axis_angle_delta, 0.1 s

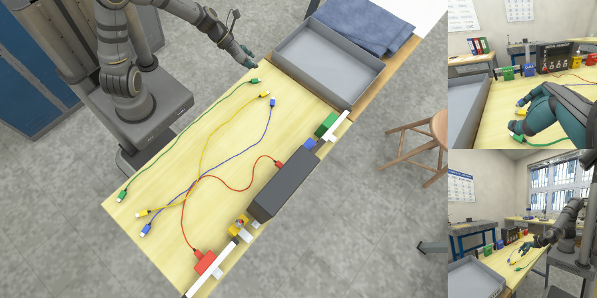R 278 399 946, 36 66 -66, 85 -53 -7, 19, tips 12 17 104, 13 61 105, 5 36 62. Base. Camera 625 -160 1695, -24 29 -93, 73 68 2

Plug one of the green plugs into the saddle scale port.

position: -1.7 -3.0 -1.5; rotation: -0.86 0.15 -0.49 9.2; thumb: 0.0 0.0 0.0; index: 0.0 0.0 0.0; middle: 0.1 0.0 -0.1
base: 0.0 0.0 0.0
